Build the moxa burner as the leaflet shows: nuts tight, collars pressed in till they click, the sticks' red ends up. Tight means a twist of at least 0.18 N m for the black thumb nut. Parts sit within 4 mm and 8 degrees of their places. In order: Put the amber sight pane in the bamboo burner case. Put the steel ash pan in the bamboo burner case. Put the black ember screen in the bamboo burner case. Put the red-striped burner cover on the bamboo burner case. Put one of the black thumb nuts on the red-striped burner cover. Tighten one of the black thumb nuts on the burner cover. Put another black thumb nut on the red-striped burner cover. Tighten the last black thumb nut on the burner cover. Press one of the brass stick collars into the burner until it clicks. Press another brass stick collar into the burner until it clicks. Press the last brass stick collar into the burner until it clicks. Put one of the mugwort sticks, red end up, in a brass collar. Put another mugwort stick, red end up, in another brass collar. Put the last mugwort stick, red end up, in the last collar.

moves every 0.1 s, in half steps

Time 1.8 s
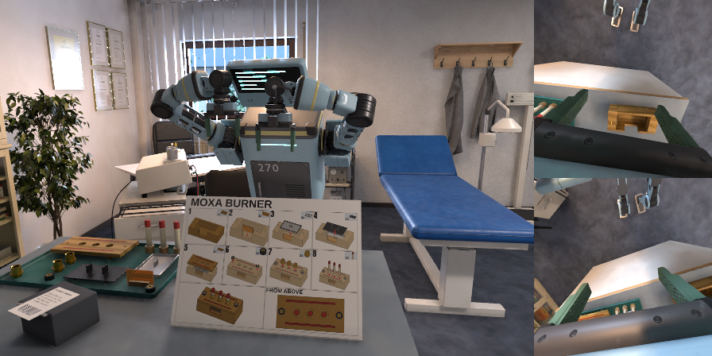C512 R456543635500600500596500474110e392511670 L507552593501600500596499474110e581517595

hold
R502492501e498516479 L500492500e496508495
R502476504499500502500e499536447 L500474503497500500500e488514489
R500458503497500500500e506538433 L500456503e483508490
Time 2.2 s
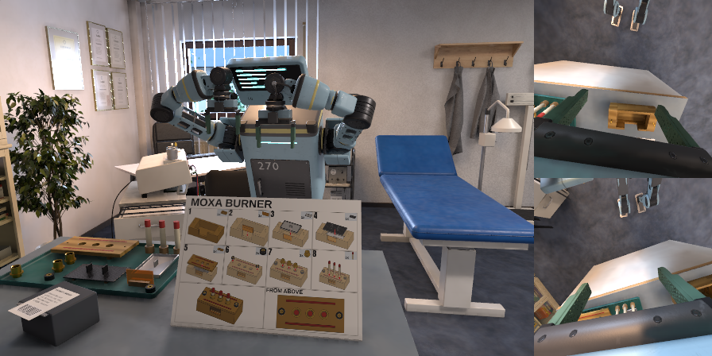C512 R457538636499600499597500474110e392515665 L507548593500600499596499474110e580519594

R499450502e510508458 L502448501e482496497
R500452500e510474493 L500450500e483490503
R500464500e507466507 L500464500e484494506
R500482497503500500500e503474512 L500484497e493496507
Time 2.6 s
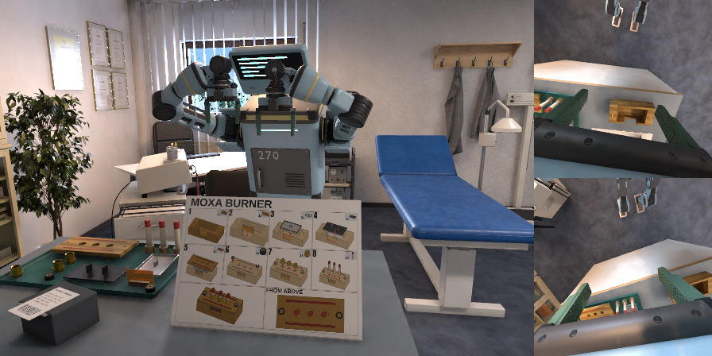C512 R456529636500600498596500474110e394513660 L507538594500600499597499474110e576518594

R499498494503500500500 L498502496503500500500
R499508494 L499512494
hold
hold
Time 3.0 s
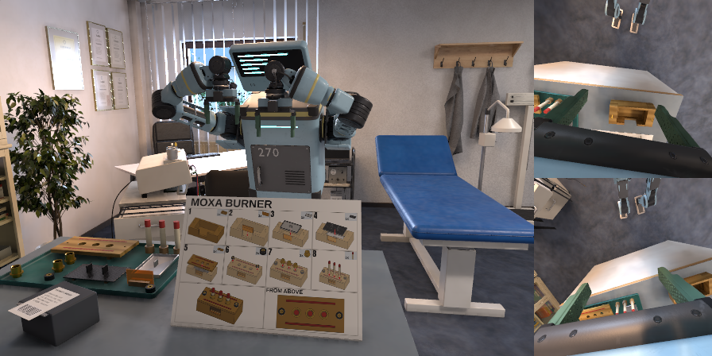C512 R456530635500600500596500474110e394512661 L507539592501600500597500474110e576518594

hold
B500500501
B501498506
B502496513
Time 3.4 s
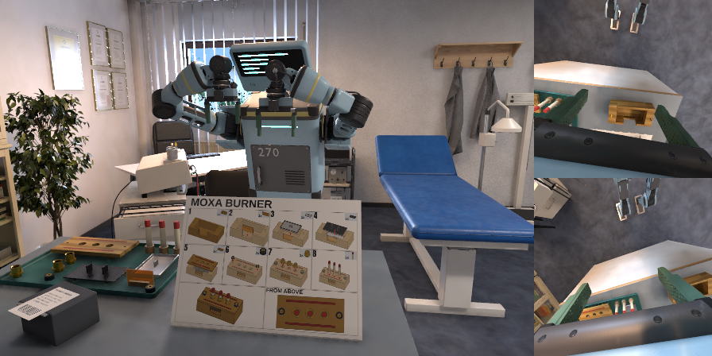C512 R457529634500600500597500475110e394511660 L508539593500600500597500475110e576518595

B503494522
B504492531
B506489539
B507487546
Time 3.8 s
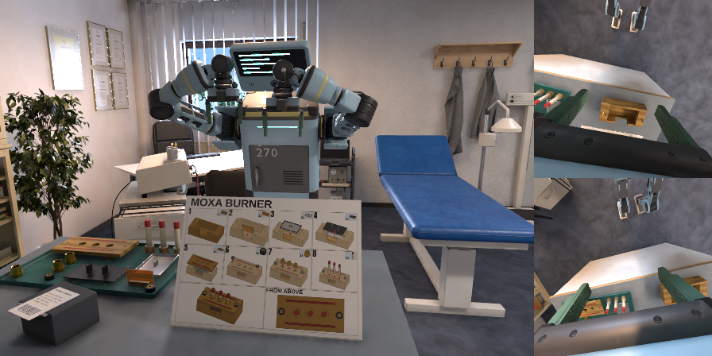C512 R460529627500600499599500485110e394511648 L514539591500600500599500485110e582518599

B508485553
B509484560
B511482565
B511481570
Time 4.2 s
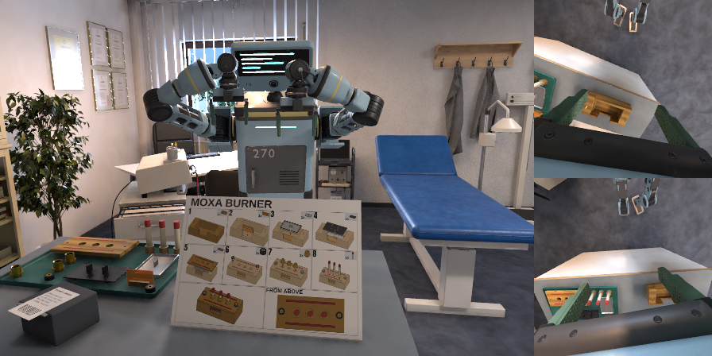C512 R466529615500600499600500503110e397511624 L527539589500600500600500504110e591518610

R498500499 L498500499 B512480574
B512479577
B513479579
B513478581
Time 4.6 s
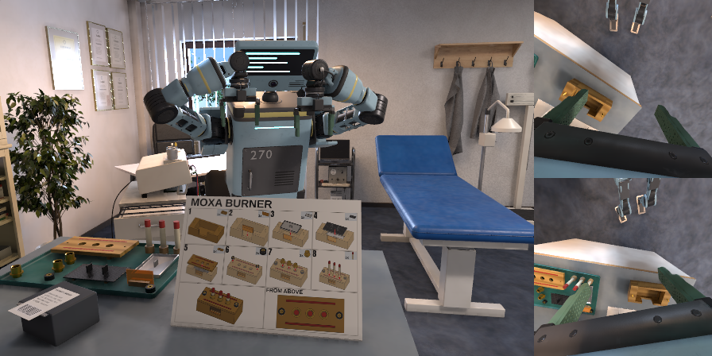C512 R477529601500600499596500527110e408511595 L542539591500600500596500527110e600518625

B513478582
B513478580
B513479578
B512480577
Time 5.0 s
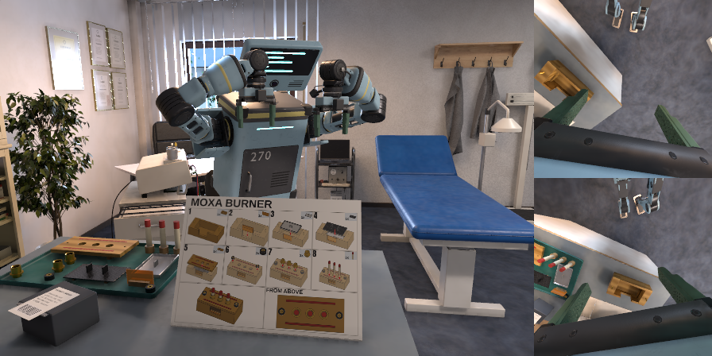C512 R492529590500600500587500550110e427511567 L558539596500600500587500550110e605518644

B511480574
B511481570
B510482565
B509484559
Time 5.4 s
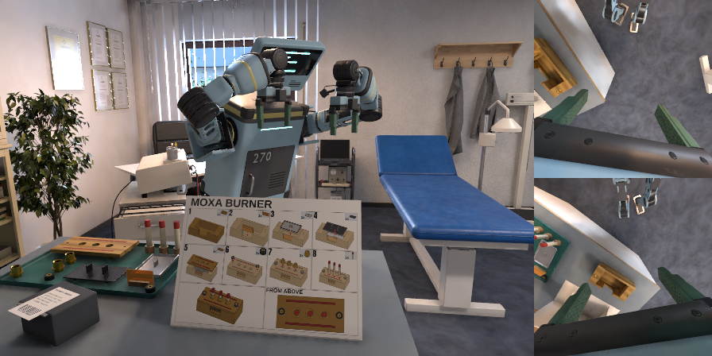C512 R507529584500600500574500567110e449511547 L570539603500600500574500567110e606518661

B508486552
B507488546
B506489539
B505491531
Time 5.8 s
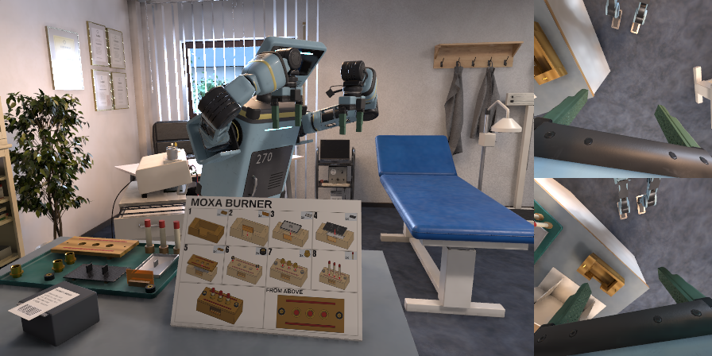C512 R517529582500600500565500576110e465511537 L577539609500600500565500576110e605518672

B503494522
B502496514
hold
hold
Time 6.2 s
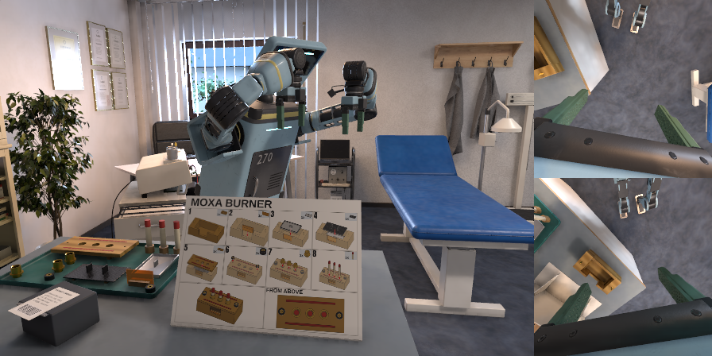C512 R520529581500600500562500578110e471511534 L578539611500600500562500579110e604518675

hold
R479502485500510500500e462488498
R459506468500520500500e424484492
R443516456500528500500e397488495 Le500498503
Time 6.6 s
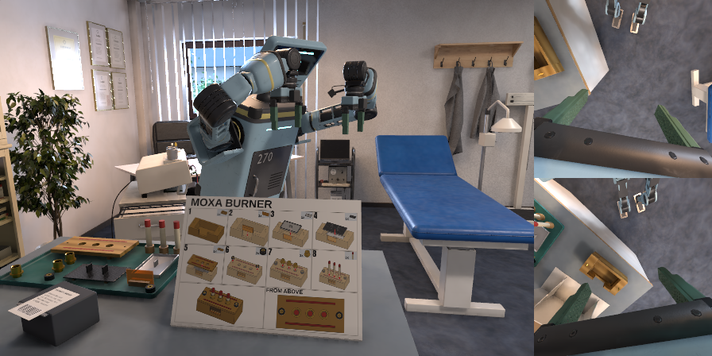C512 R514530577500600499570500572110e463510533 L578539611500600500562500578110e604517675

R437528450500534500494e385496499
R436538452500536500500e399522496
R441538455500536500492e415534498
R446542456502536501500e423540501
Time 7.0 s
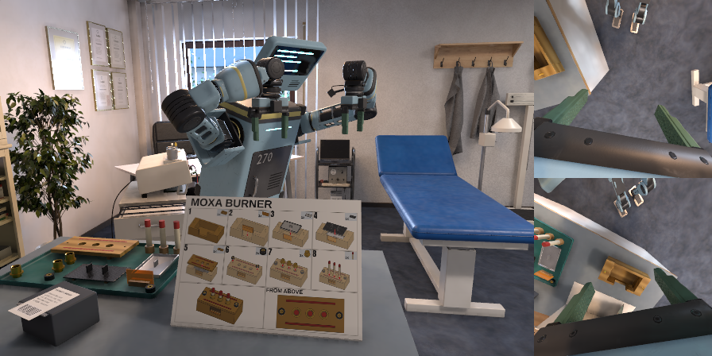C512 R501539566500600500587500550098e440513532 L578539611500600500562500578110e604517675

R447540457500536500492
R448540460499536502500
R448542463499536502491
R451540462500536500500
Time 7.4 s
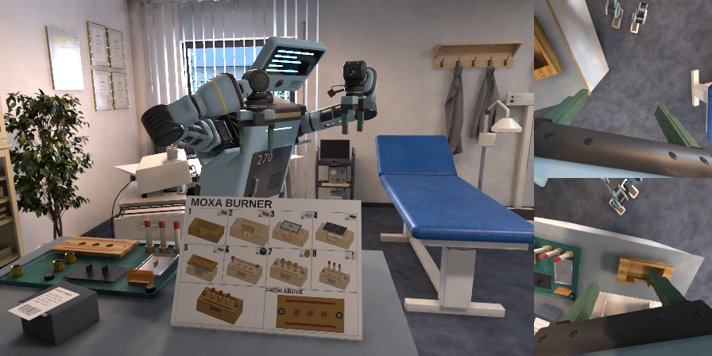C512 R489548557500600500597500524081e425523533 L578539611500600500562500578110e604517675

R451540462500536500491
R452540463499536502500
R454540464499538502492
R454540464500536500500
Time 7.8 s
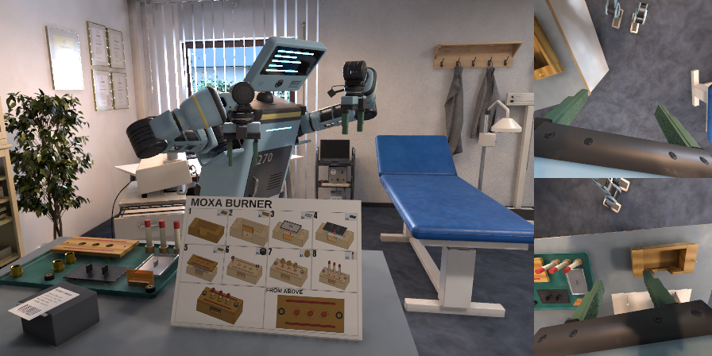C512 R479557549500600500600500496064e411533538 L578539611500600500562500578110e604517675

R454540464500536500491
R456540466499536502500
R456540466497536500493
R457540464498536499500
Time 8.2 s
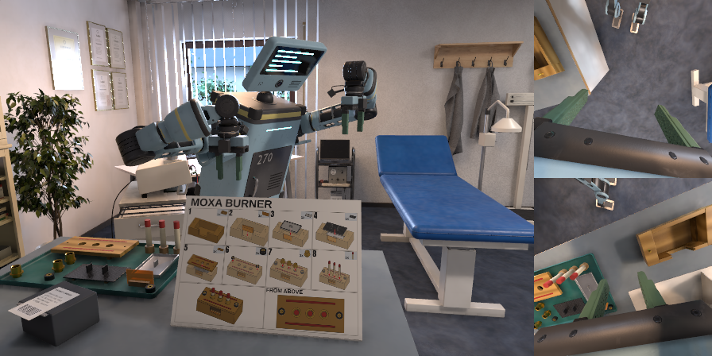C512 R469566541500600500595500469048e400540546 L578539611500600500562500578110e604517675

R456540466500536500493
R456538466499536502500
R457538467499536502494
R456540466500538500500e468506538
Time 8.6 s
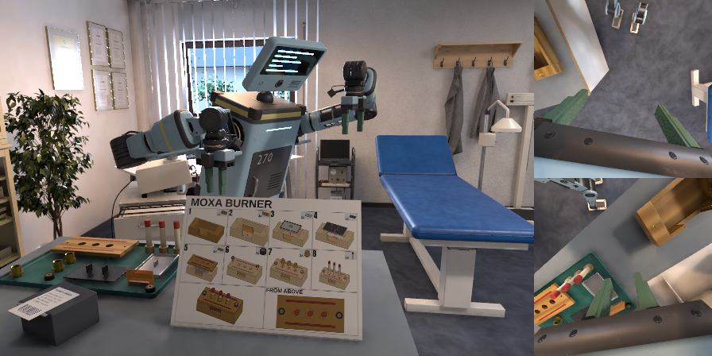C512 R460575533499600500583501444035e391545554 L578539611500600500562500578110e604517675

R456540466500536500497e468500538
R454540464497536500500e471500536
R454540464497536500500
R456540466500536500500
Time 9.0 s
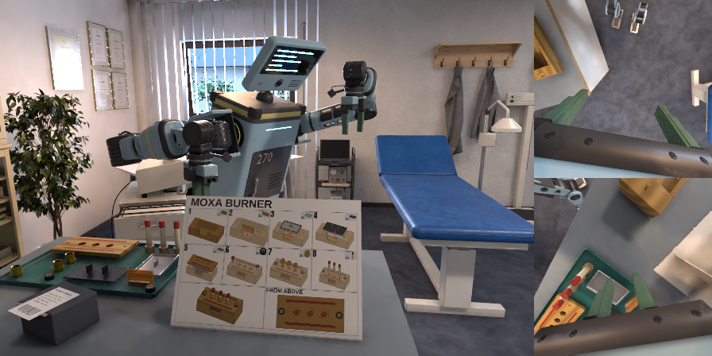C512 R450584525500600500564500423032e385545562 L578539611500600500562500578110e604517675

R456540466500536500500
R452542463500536500500
R452542463497536500497e488506521
R452542463497536500500e490508517
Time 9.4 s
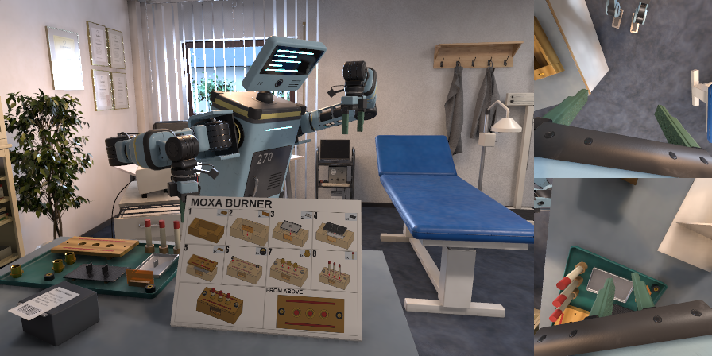C512 R440593517500600500540500408029e382545567 L578539611500600500562500578110e604517675

R451542462500538500500e495508511
R448542460500538500500
R448544460499536502500
R446544459499536502500
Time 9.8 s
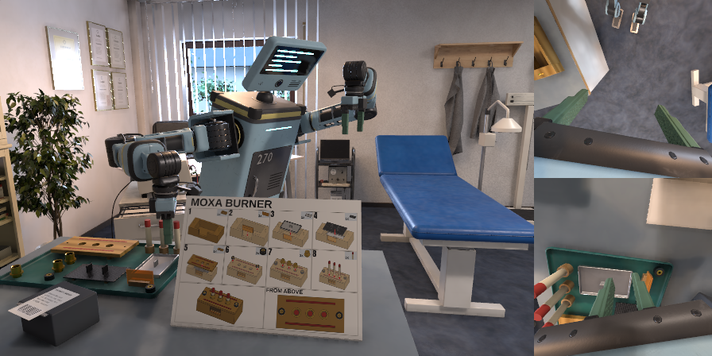C512 R428603508500600501512501401029e381546569 L578539611500600500562500578110e604517675

R444544455498536499500e501506498
R442542454498534499500e505510494
R441540455499534502500e506508492
R449532461499528502500
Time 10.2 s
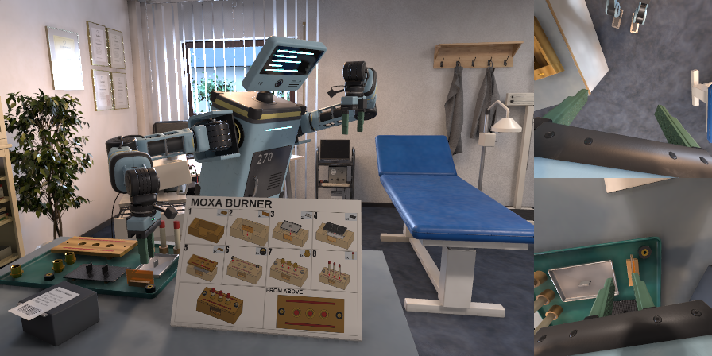C512 R416612498500600501486501401029e382547567 L578539611500600500562500578110e604517675

R462520470497520500500
R479510485
R494502495500502500500
hold
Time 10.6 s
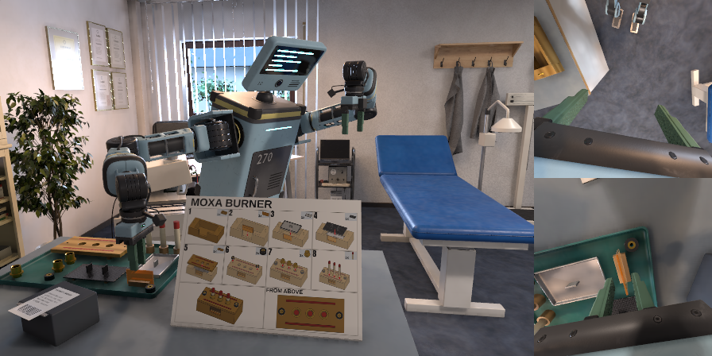C512 R412614495500600500480500402029e383547566 L578539611500600500562500578110e604517675

hold
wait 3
R503500500
hold
hold
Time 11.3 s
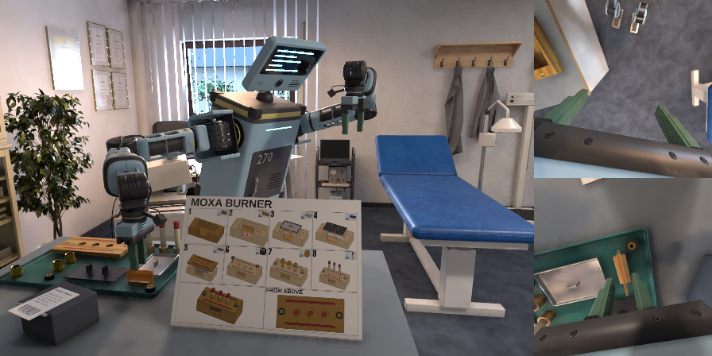C512 R412614495500600500480500402029e383547565 L578539611500600500562500578110e604517675

hold
R498514503500498500500
R496526505500496500500
R498528503
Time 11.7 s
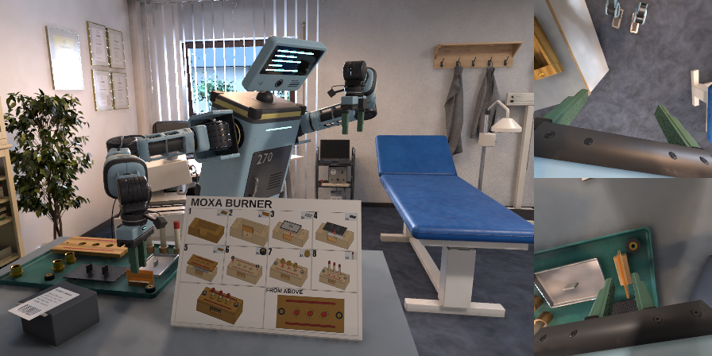C512 R412617496500600500481500402029e383547566 L578539611500600500562500578110e604517675

R500524500
R498522499
R497522500
R500514500
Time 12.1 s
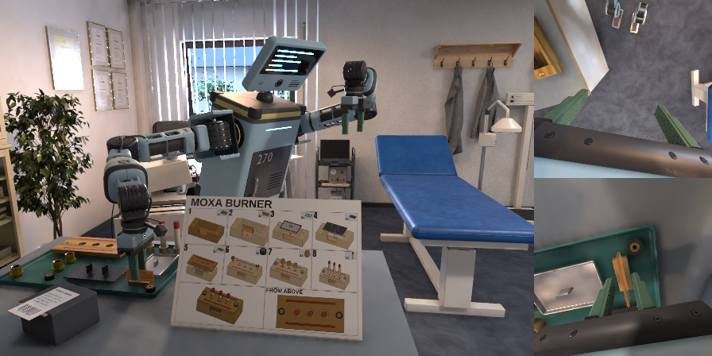C512 R412622496500600500481500402029e383547565 L578539611500600500562500578110e604517675

hold
hold
hold
R500498500500500500471
hold
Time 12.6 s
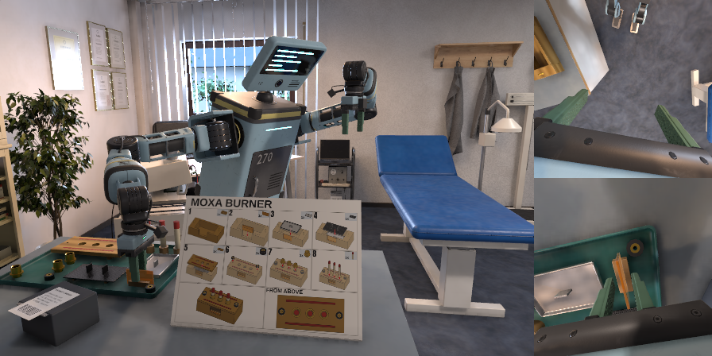C512 R412622495500600500481500402020e384547564 L578539611500600500562500578110e604517675

hold
hold
hold
hold
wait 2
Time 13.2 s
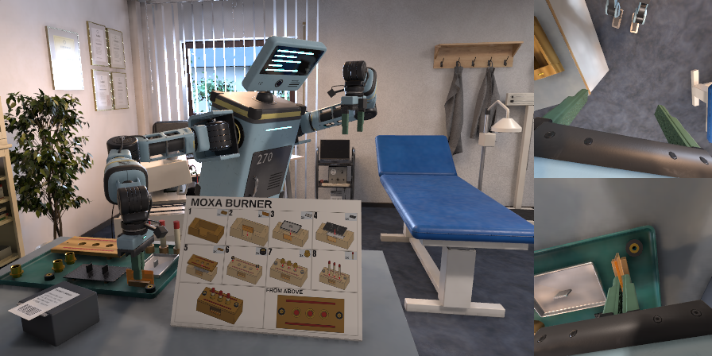C512 R412622495500600500481500402003e384547564 L578539611500600500562500578110e604517675

R499480502e496506509
R502460504500500500500
R519456518
R541462532
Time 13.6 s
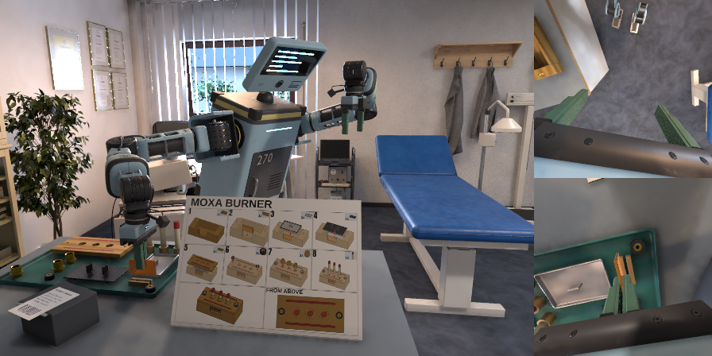C512 R415615498500600499481499402003e382547567 L578539611500600500562500578110e604518675

R566468542e495498506
R586472545500498500500e500504500
R597476543
R602478539
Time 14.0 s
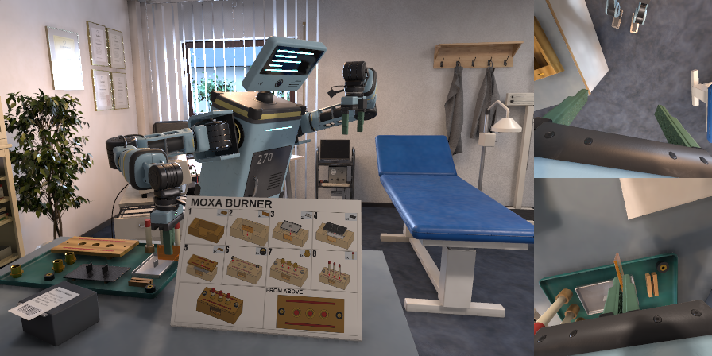C512 R433609508499600499482499402003e382547567 L578539611500600501562500578110e604518675

R604478533501498498500
R604480530e535498451
R606482527501498498500
R608482524
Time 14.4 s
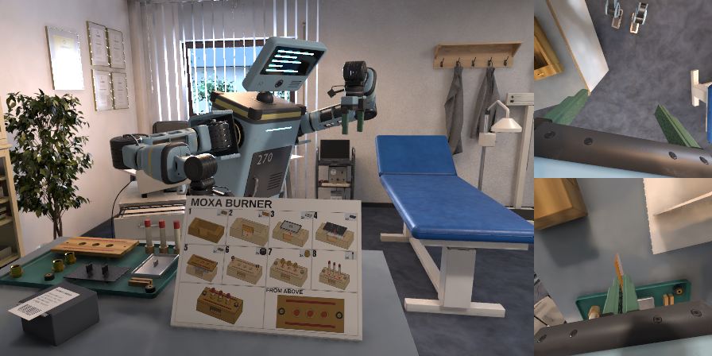C512 R457604514500600500484499401003e389545556 L578539611500600501562499578110e604518675

R608484521500498500500
R609488520500496500500
R610490515
R609492512501498498500
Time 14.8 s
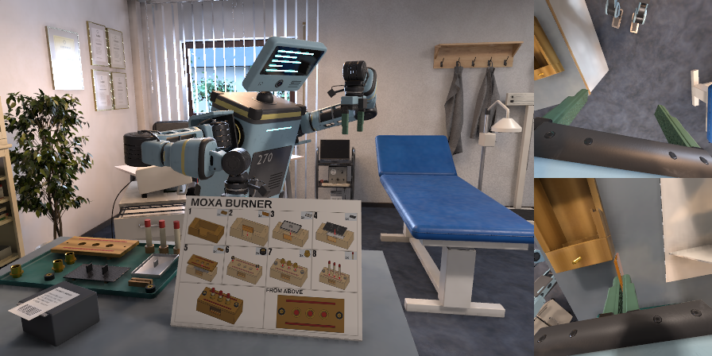C512 R481601519499600500485500401003e405541542 L578539611500600501562500578110e604517675

R609494510
R610498505e598478450
R607504498500498500500e602478458
R602508492e601484466
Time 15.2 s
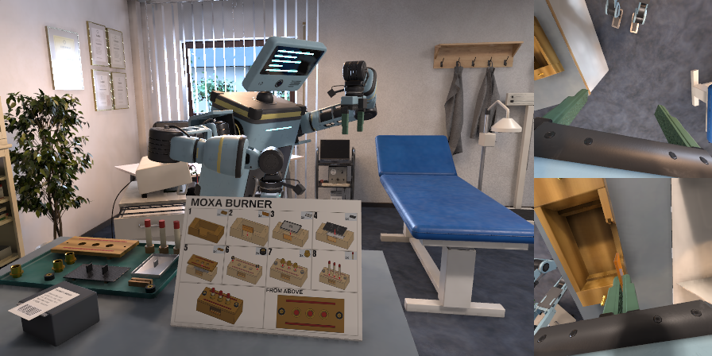C512 R504601519499600500487500401003e426537531 L578539611500600500562500578110e604517675

R583512491
R557514489500498497500
R530508492500498497500
hold
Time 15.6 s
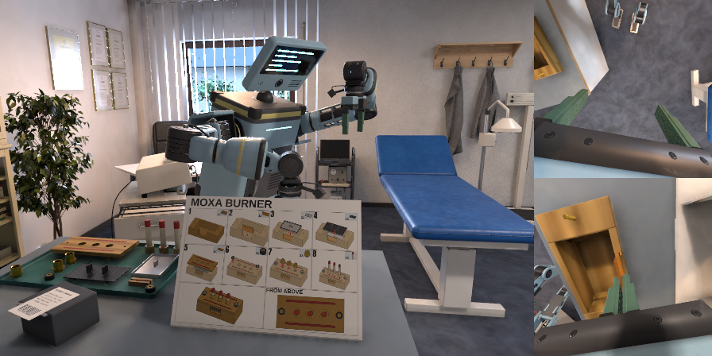C512 R515604518500600500488500401003e440536528 L578539611500600501562500578110e604517675

hold
hold
hold
R497504500
R494508501499500502500
